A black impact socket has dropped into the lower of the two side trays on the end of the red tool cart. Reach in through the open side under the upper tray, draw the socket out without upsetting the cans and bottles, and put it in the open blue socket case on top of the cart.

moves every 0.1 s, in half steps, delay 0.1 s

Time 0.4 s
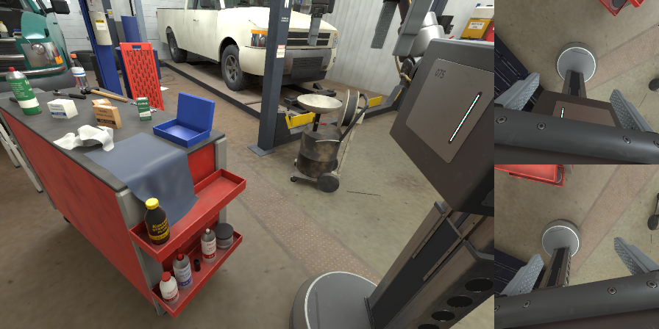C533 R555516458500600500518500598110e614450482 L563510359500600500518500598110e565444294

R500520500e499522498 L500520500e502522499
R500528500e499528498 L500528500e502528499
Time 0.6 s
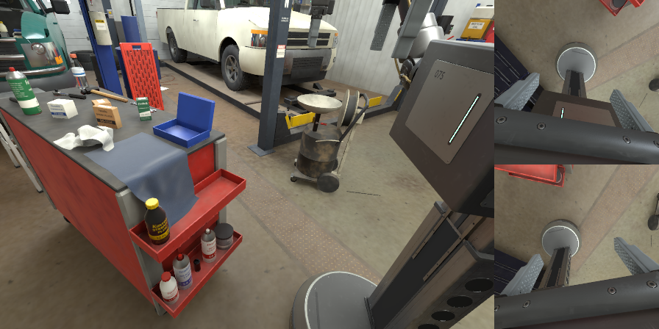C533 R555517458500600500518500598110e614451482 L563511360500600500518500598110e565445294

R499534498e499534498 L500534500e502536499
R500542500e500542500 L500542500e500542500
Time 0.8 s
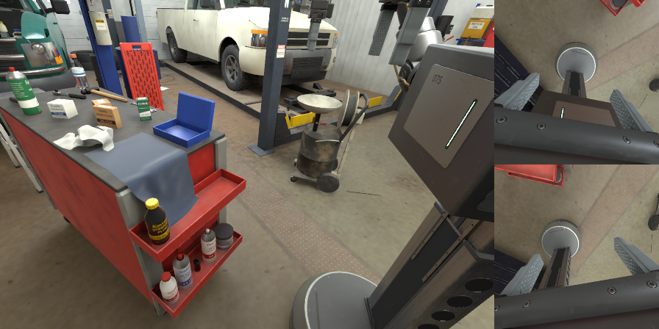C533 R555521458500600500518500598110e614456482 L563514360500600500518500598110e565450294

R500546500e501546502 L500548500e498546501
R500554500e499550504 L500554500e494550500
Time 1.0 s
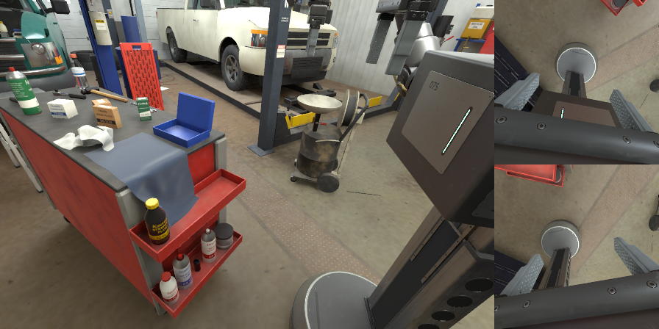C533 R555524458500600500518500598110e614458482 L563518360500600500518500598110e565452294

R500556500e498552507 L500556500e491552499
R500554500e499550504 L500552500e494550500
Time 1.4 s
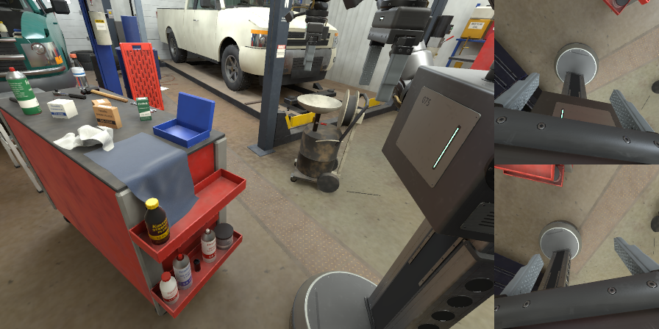C533 R555535458500600500518500598110e613468483 L563528360500600500518500598110e564462294

R502542499e500544500 L501542497e502544499
R502544499e500544500 L501546497e500546500
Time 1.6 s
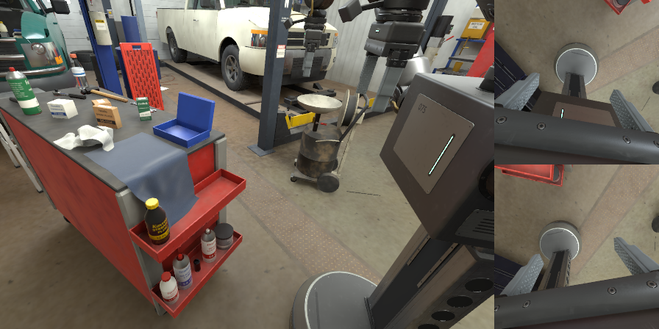C533 R555540458500600500518500598110e614474483 L563534360500600500518500598110e564469294

R500546500e500546500 L500548500e498546501
R500544500e500546500 L500546500e500546500
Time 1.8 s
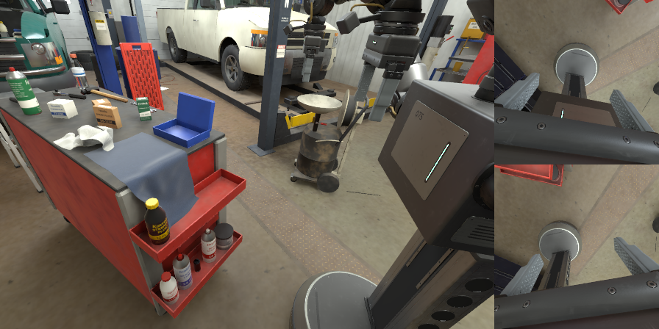C533 R555543458500600500518500598110e614477483 L563537359500600500518500598110e564471294

R500546500e500546500 L500544500e500546500
R500544500e499544498 L500542500e502544499
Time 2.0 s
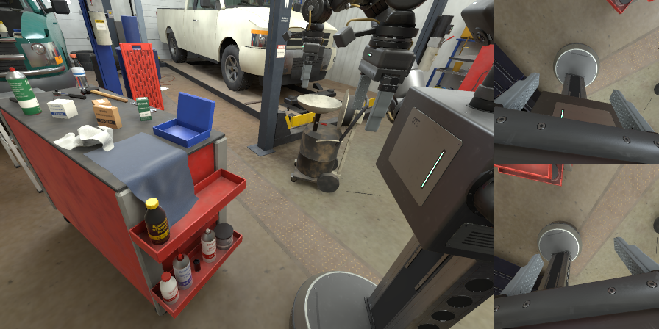C533 R555548458500600500518500598110e614481483 L563542359500600500518500598110e564475294

R500544500e499544498 L500542500e502544499
R499544498e500546500 L500546500e500546500
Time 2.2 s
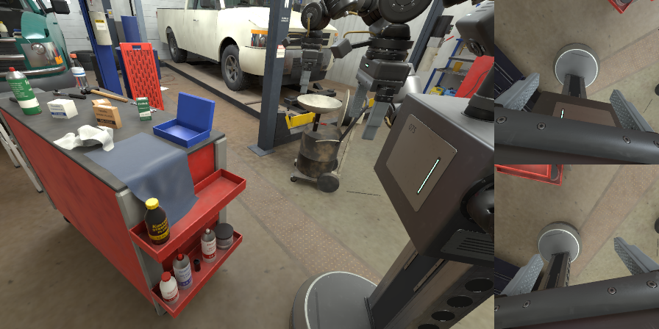C533 R555553458500600500518500598110e614486483 L563546359500600500518500598110e564480294

R500546500e500546500 L500546500e500546500
R500544500e500544500 L500544500e500546500
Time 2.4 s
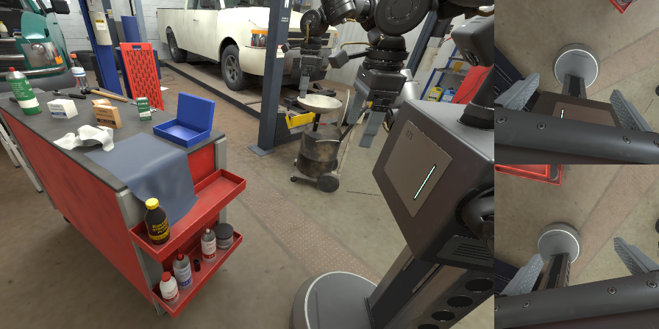C533 R555557458500600500518500598110e613490483 L563551359500600500518500598110e564484294

R500542500e502544499 L500542500e502544499
R502546499e500546500 L502548499e500546500
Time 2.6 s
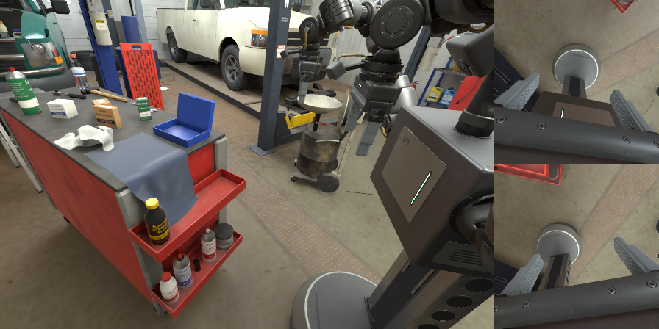C533 R555561458500600500518500598110e614495483 L563555360500600500518500598110e564489294

R502546499e500546500 L500546500e500546500
R500544500e500546500 L500544500e500546500
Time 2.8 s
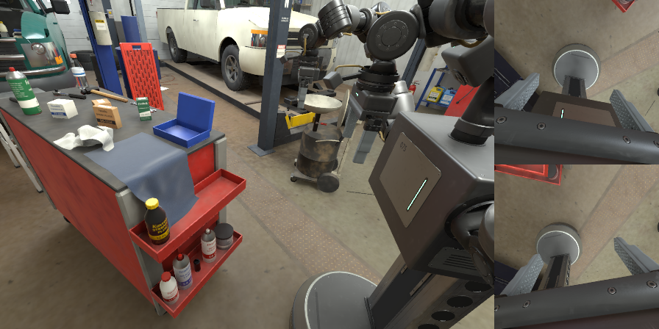C533 R555566458500600500518500598110e614499483 L563560360500600500518500598110e564493294

R500546500e500546500 L500546500e500546500
R500546500e500546500 L500546500e500546500
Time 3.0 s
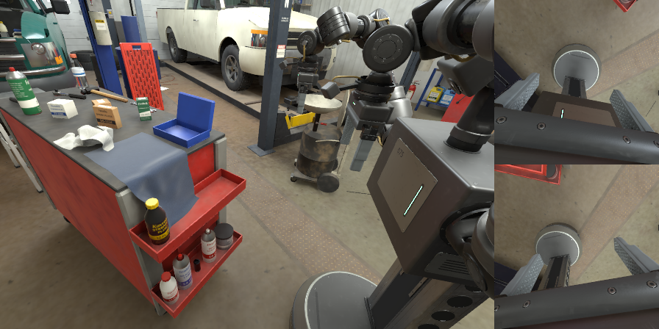C533 R555570458500600500518500598110e614504483 L563564360500600500518500598110e564498294

R500544500e500544500 L500544500e500544500
R500542500e499544498 L500542500e502544499
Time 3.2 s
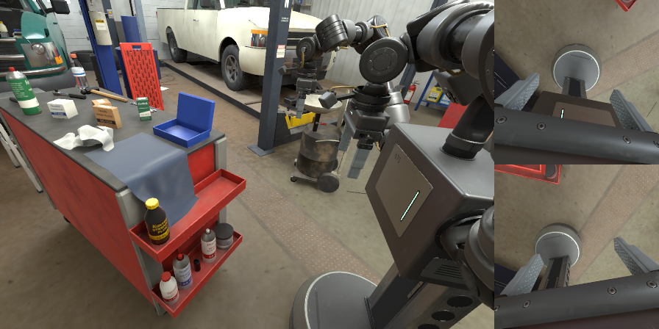C533 R555575458500600500518500598110e614508483 L563569360500600500518500598110e564503294

R500546500e500546500 L500546500e500546500
R500548500e500546500 L500548500e500546500
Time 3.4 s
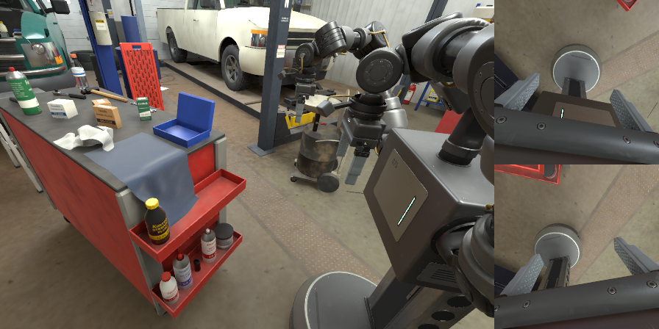C533 R555579458500600500518500598110e614513483 L563573360500600500518500598110e564507294

R500546500e500546500 L500546500e500546500
R500544500e500544500 L500544500e502546499
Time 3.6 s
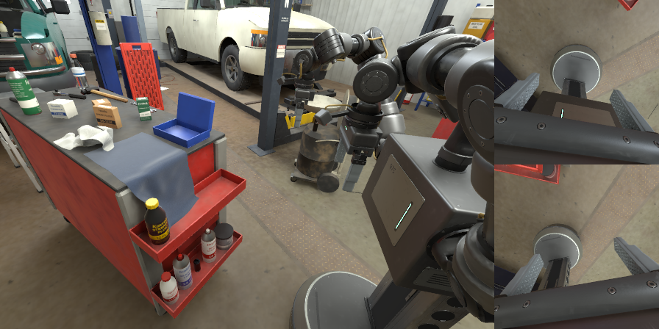C533 R555585458500600500518500598110e614520483 L563579360500600500518500598110e564514294

R501542497e500546500 L502544499e500546500
R499546498e500546500 L501546497e497546499
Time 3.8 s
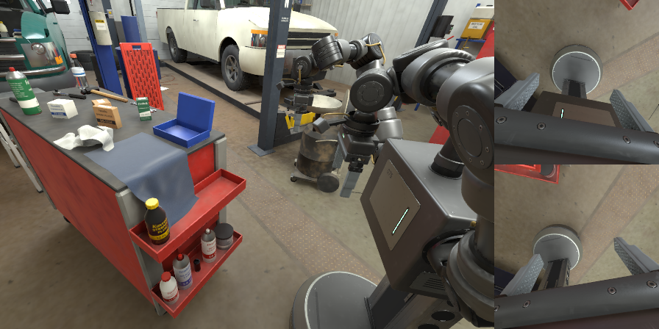C533 R555589458500600500518500598110e614522483 L563582360500600500518500598110e564516294

R500546500e500544500 L499546498e499546498
R500548500e500546500 L500546500e500546500
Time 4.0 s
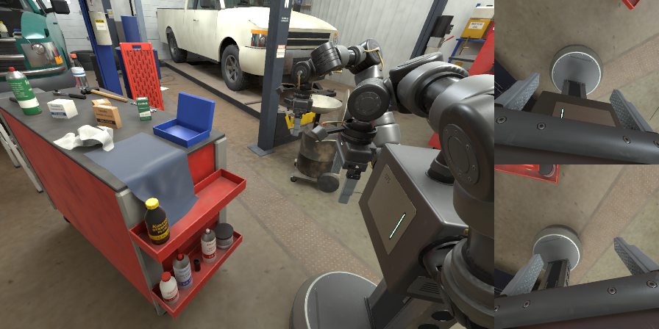C533 R555593458500600500518500598110e614526483 L563587359500600500518500598110e564520294

R500544500e500546500 L500544500e500546500
R500546500e500546500 L500546500e500546500
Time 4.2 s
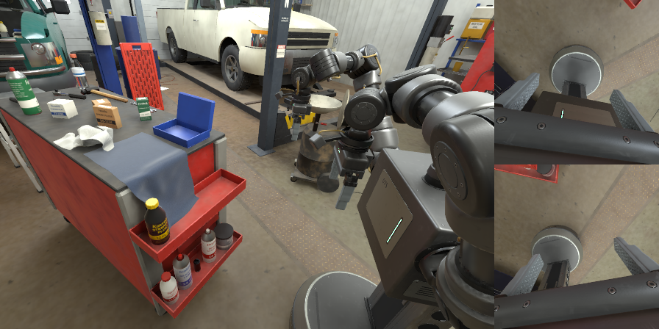C533 R555598458500600500518500598110e614531483 L563591359500600500518500598110e564525294

R500544500e500546500 L500546500e500546500
R500546500e500546500 L500546500e500546500
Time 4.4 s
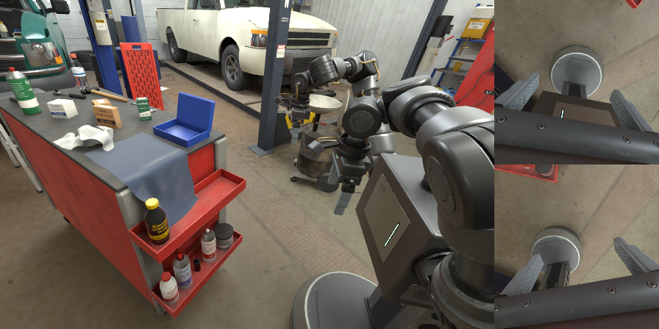C533 R555602458500600500518500598110e614535483 L563596359500600500518500598110e564530294

R500544500e500546500 L500544500e502544499
R502542499e501544497 L500540500e504544501
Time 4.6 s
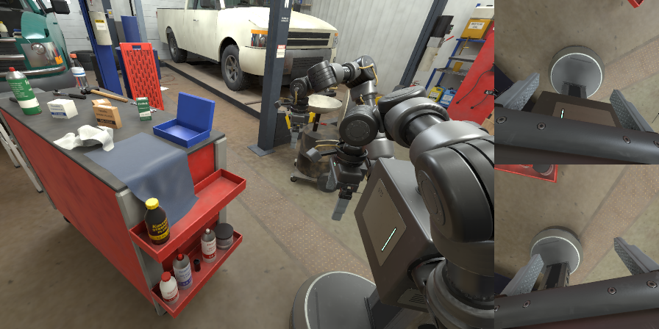C533 R555607458500600500518500598110e614540483 L563600359500600500518500598110e564534294

R500534500e502540493 L500534500e509542501
R500528500e502534493 L502528499e509534501
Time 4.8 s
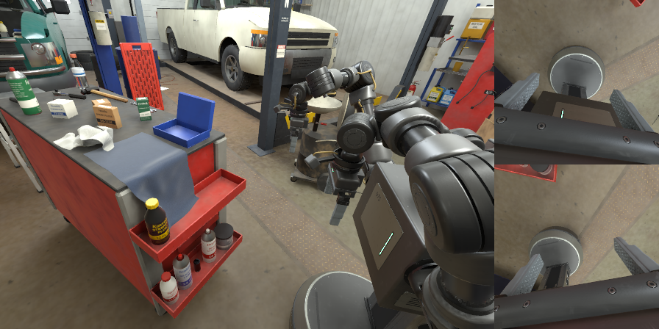C533 R555612458500600500518500598110e614546482 L563605360500600500518500598110e565541294

R500520500e501524496 L502522499e504524501
R500514500e500514500 L500514500e500514500
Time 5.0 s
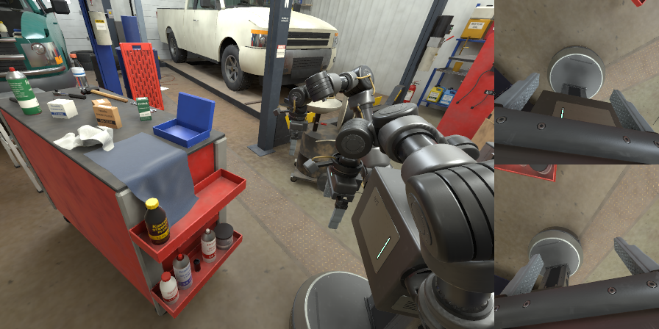C533 R555614458500600500519500598110e614549482 L563608359500600500518500598110e566543294

hold
hold
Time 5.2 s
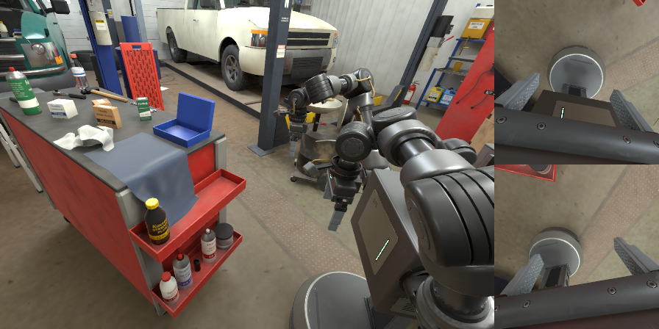C533 R555615458500600500518500598110e614550482 L563609359500600500518500598110e565544294

hold
hold
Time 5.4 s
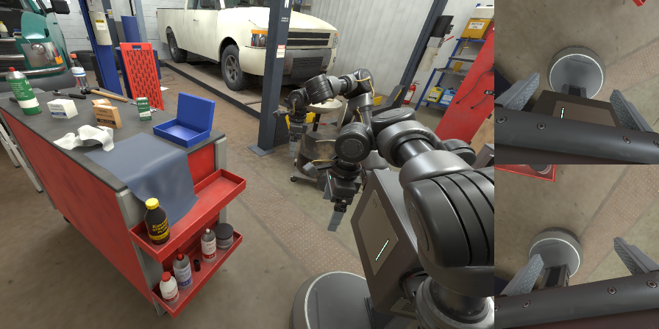C533 R555616458500600500518500598110e614550482 L563609359500600500518500598110e565544294

R499504498 L500504500
R499516498e500516500 L500516500e500516500
R500534500e500534500 L500534500e500534500
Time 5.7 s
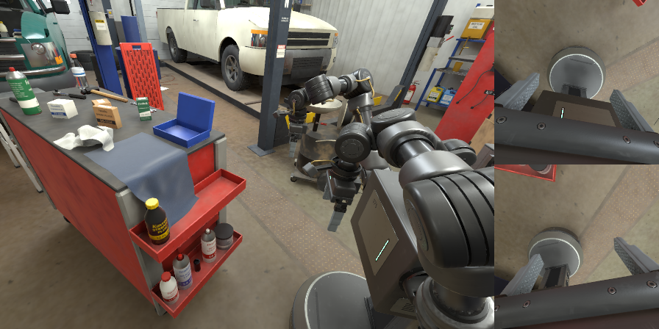C533 R555617458500600500518500598110e614551482 L563610360500600500518500598110e565545294

R500550500e501548502 L500550500e497548499
R500556500e498552507 L500558500e491552499
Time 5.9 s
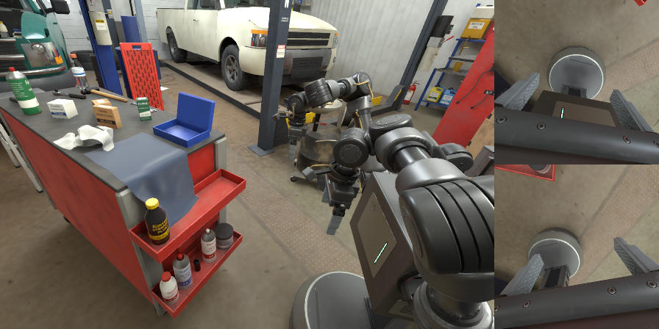C533 R555620458500600500518500598110e614553482 L563614359500600500518500598110e565547294

R500552500e499550504 L500552500e494550500
R500550500e501548502 L499550498e497548499
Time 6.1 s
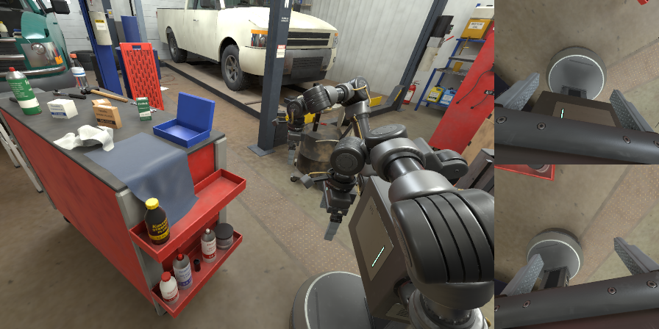C533 R555626458500600500518500598110e614558482 L563620360500600500519500598110e564552294

R502542499e501544497 L500542500e504544499
R502530499e502538493 L502530499e511536501
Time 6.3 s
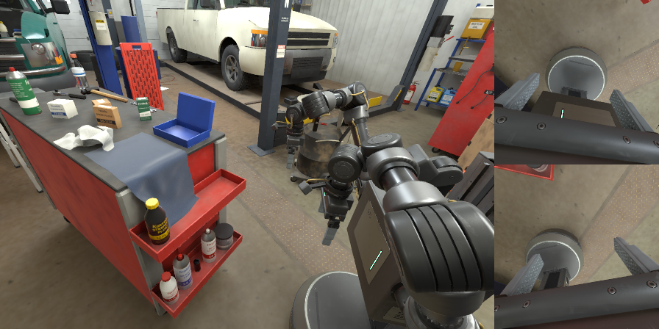C533 R555631458500600500518500598110e614563483 L563624359500600500519500598110e564557294

hold
hold
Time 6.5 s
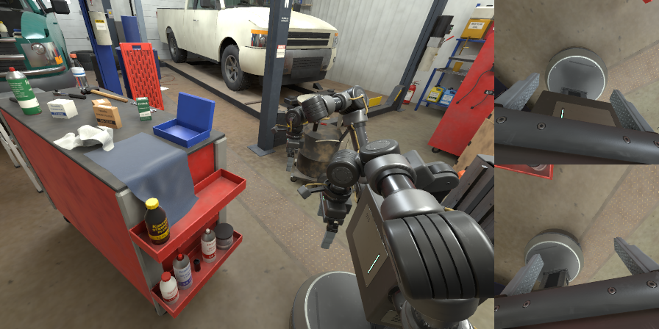C533 R555633458500600500518500598110e614567482 L563627359500600500518500598110e565561294

R500498500
hold
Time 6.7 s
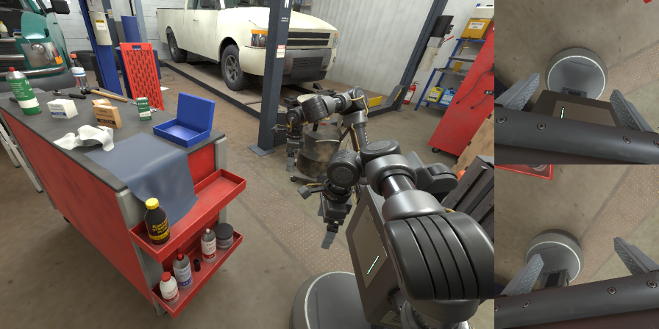C533 R555633458500600500519500598110e614567482 L563627359500600500518500598110e566561294

hold
R497528518490496514491e531526547
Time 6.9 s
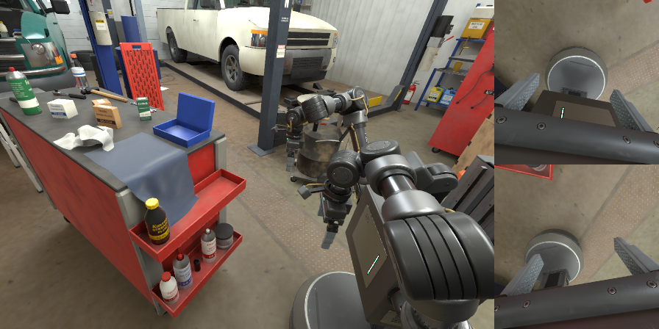C533 R555633458500600500518500598110e614567482 L563627360500600500518500598110e565561294

R496554533479494527479e562564598
R496580549467492542500
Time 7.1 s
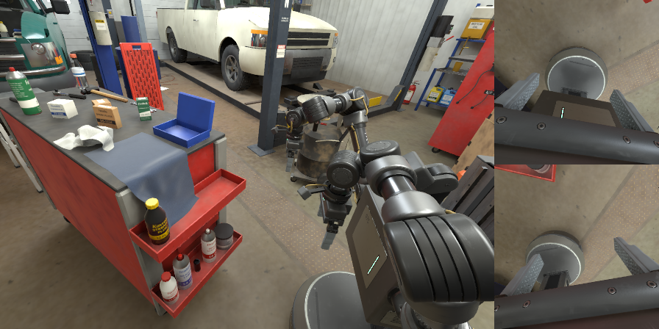C533 R554636459495600496517505598110e615569484 L563627359500600500518500598110e565561294

R496590554462492547471
R495596552462494552500
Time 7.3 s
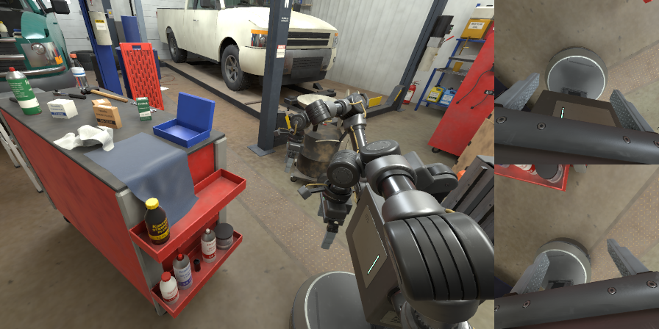C533 R554647466477595481511522597076e628587505 L563627360500600500518500598110e565562294

R493598546464496553484
R491602538466500552500
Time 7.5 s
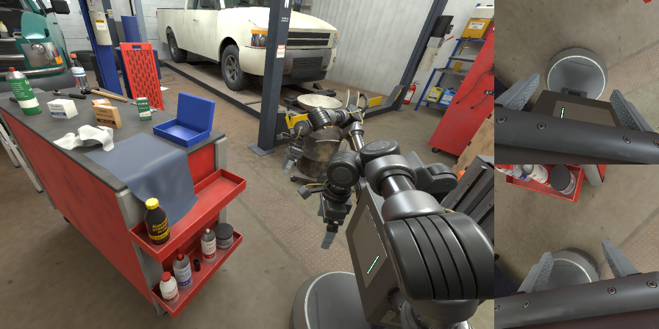C533 R554654470465589472506532594069e633596512 L563627360500600500518500598110e565562294

R484608530466502552489
R474612517467506554500
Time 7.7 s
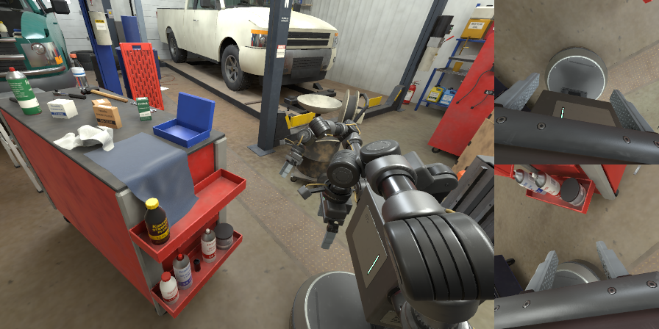C533 R553664473450578462499544590053e642619521 L563627359500600500518500598110e565562294

R463614501470510553500e568732483
R450612482477514547500e548680466
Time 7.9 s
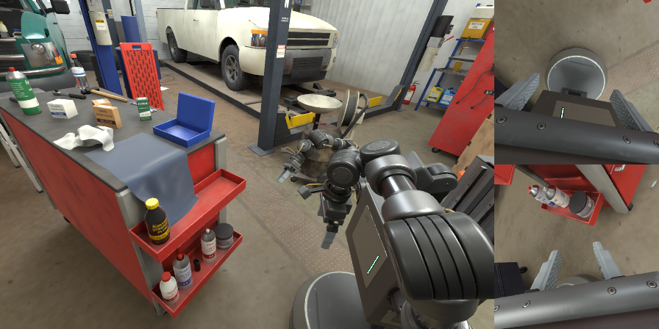C533 R550675475436562455492553584050e649645524 L563627360500600500518500598110e565562294

R439608465483518541500e522642462
R427594447491518532500e480628462
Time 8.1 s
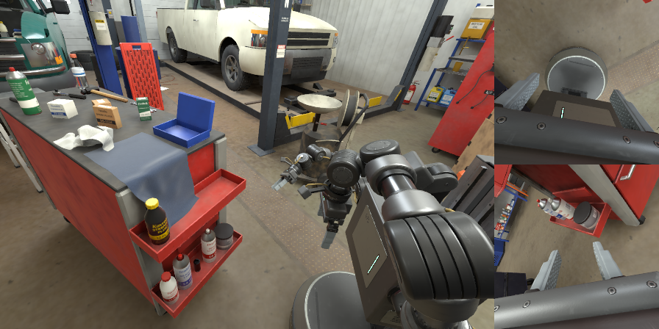C533 R544686473425548454487557581050e654664521 L563627360500600500518500598110e565562294

R420586433498520521500e445638452
R417568421506520513500
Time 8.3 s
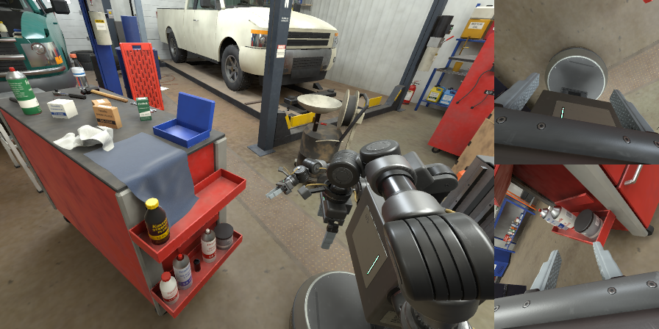C533 R535697465417538460487558581050e650683514 L563627360500600500518500598110e565562294

R417558409510522505500
R418546400514522498500
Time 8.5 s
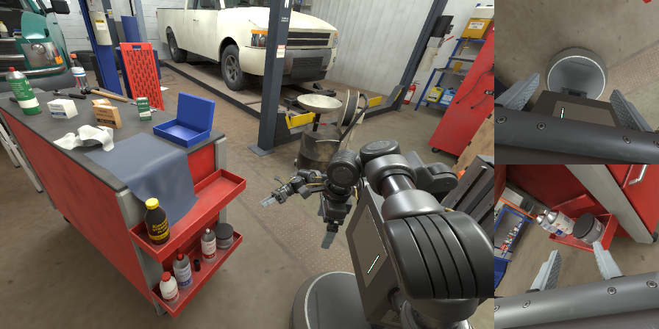C533 R529702459414536465490556582050e646690511 L563627360500600500518500598110e565561294

R422538397517522493500
R425530393520522490500
